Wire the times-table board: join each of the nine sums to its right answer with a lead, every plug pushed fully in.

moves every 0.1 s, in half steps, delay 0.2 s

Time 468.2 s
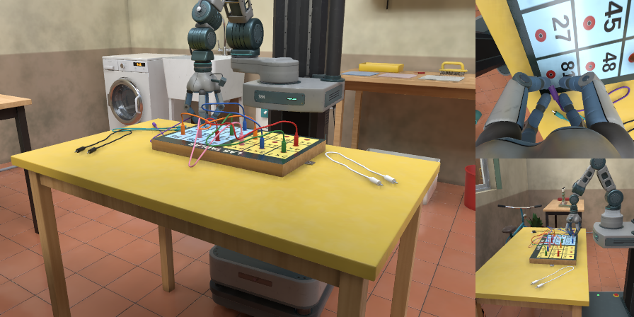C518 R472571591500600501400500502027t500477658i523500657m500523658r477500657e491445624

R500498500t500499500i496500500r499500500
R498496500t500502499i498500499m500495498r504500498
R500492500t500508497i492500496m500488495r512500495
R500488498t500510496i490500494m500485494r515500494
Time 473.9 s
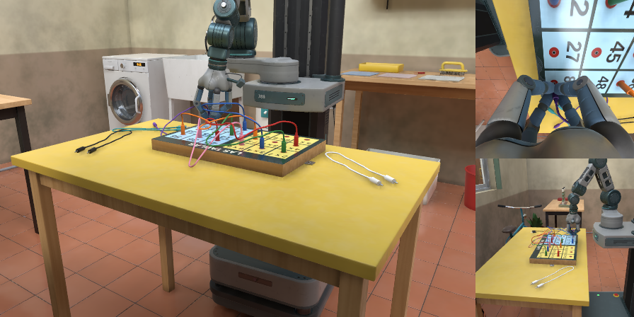C518 R478567587489599507403490480011t500488654i509500653m500518656r484500655e498443619

R502504498493500490500t500507497i490500495m500485493r515500493
R500504500t500508496i488500494m500484492r516500492
Rt500507496m500484492
Rt500505498
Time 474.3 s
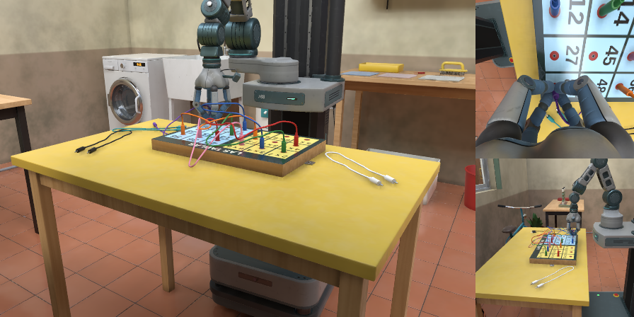C518 R479568586499600500402499480010t500488654i511500654m500517656r485500656e495443624

Rt500504498i491500495
hold
Rt500507496i486500492m500481489r519500489
R500502502t500515490i475500482m500469479r531500479
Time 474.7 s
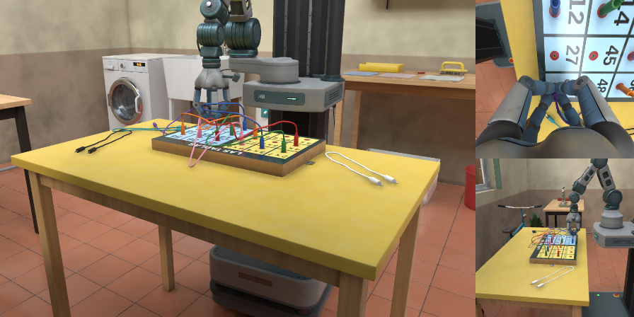C518 R479568587499600500402499480008t500489654i511500653m500516656r485500655e495443624

Rt500519487i469500476m500463473r536500472
R500504502r537500472
R500506502m500463472
R500512500
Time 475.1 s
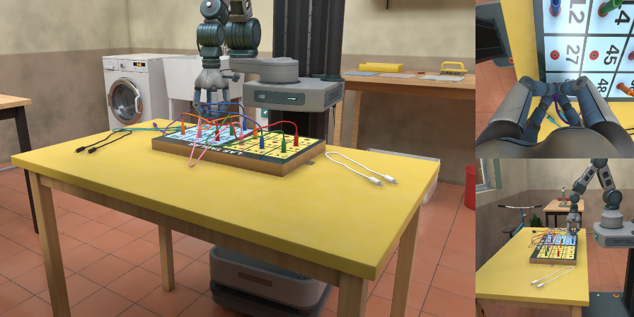C518 R479568587499600500402499480005t500492652i509500653m500516655r486500655e495443624

R500516500
R500518500
R500524500
R500526500
